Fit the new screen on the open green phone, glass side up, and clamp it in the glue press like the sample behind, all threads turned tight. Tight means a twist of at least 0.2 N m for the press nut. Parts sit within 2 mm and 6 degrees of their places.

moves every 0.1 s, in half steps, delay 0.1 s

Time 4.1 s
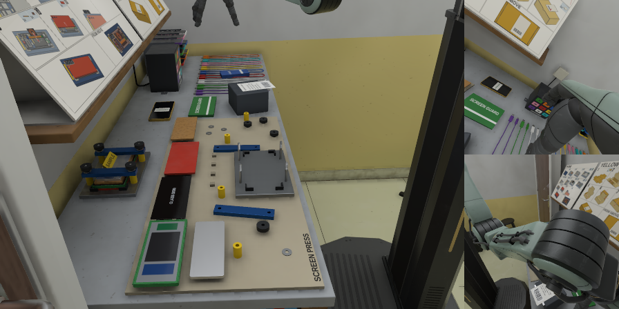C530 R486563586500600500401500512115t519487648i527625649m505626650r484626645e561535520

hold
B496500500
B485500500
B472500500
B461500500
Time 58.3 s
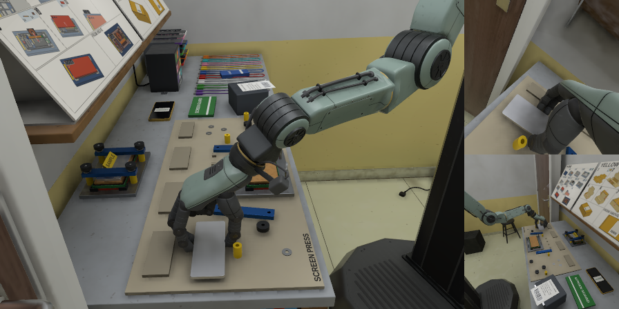C530 R487621374497600500400497499056t520517649i531592650m508592650r487548579e590555426

Rr500500496
Rt501511499i499494499m500494499r500500497
Rr500500497
Rm500494499r500500497
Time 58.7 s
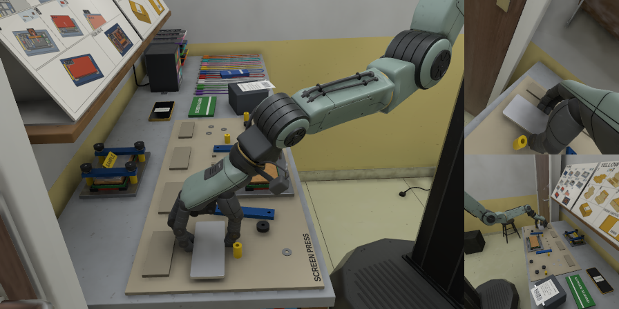C530 R487621374497600500400497499054t519518649i530591650m508592650r487549574e590555426

Rr500501497
R499496502
R501486503r500501497
R504472508
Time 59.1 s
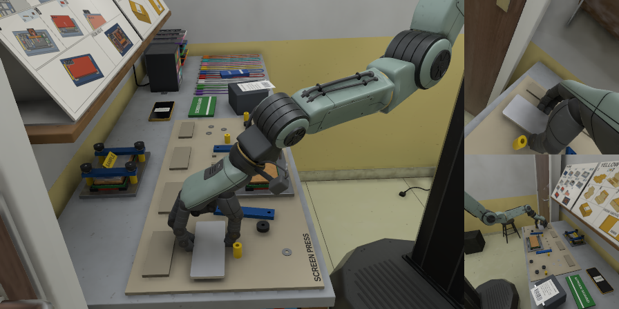C530 R487621374497600500400497499054t520518649i530591650m508591650r487549571e591555426

R507462517
R515458534r500501498
R522460549
R532466566
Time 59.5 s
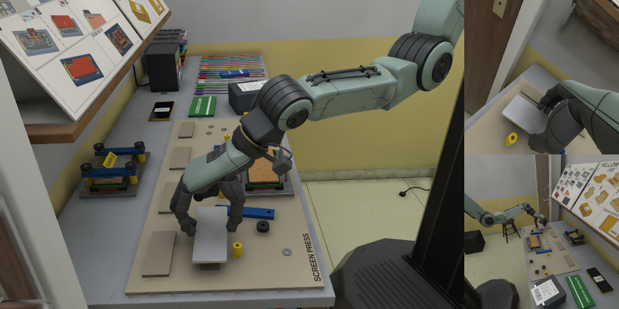C530 R489612380497600500400497499054t520518649i530591650m508591650r487550568e596559431

R535472582
R539476590
R542478595
R542480595
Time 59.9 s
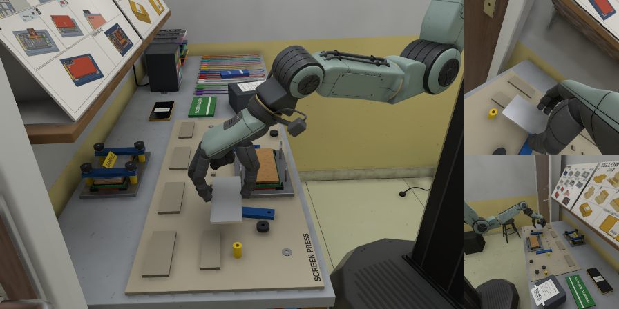C530 R498606398496600499400496499054t520518649i530591650m508591650r487551567e608565442

R542482595
R542484595
R542486595
R540498592
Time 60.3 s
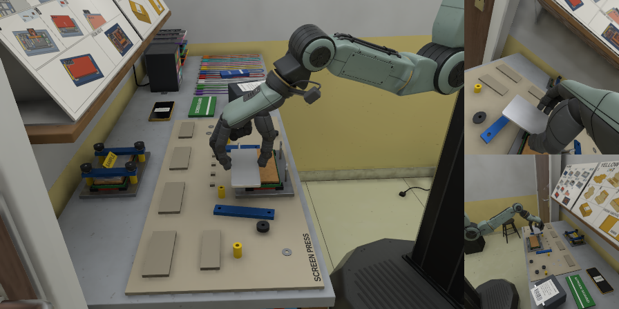C530 R507602419496600499400496499054t520518649i530591650m508591650r487551567e620568450

R535516582
R528530563
R519542541
R508544521
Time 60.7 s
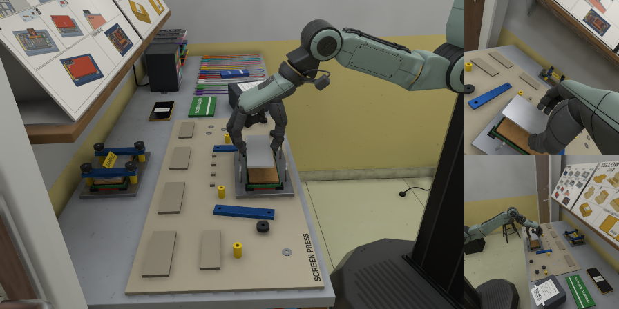C530 R514605434497600499400497499054t520518649i530591650m508591650r487551567e629568453

R503536509
R501520503
hold
hold
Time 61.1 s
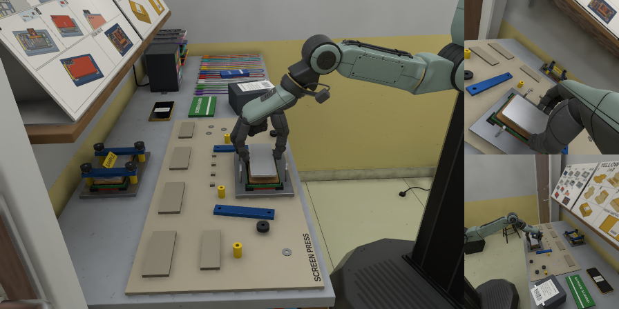C530 R515613437497600500400497499054t520518649i530591650m508591650r487551567e632568453

hold
R500502500498500499500
R500506500
R500506500498500499500
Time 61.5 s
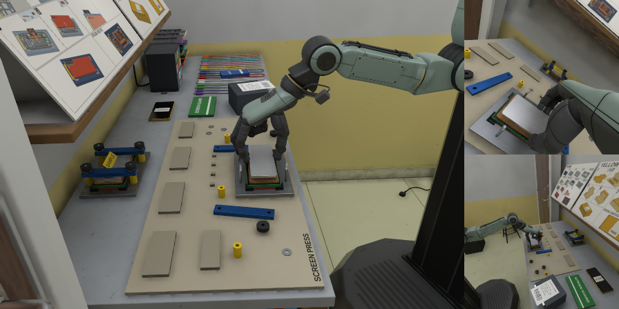C530 R515614437497600499400497499054t520518649i530591650m508591650r487551567e632568453

R500504500
R500502500
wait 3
Rt500506500i500498500m500497500
Rt499500500i500499500m500499500
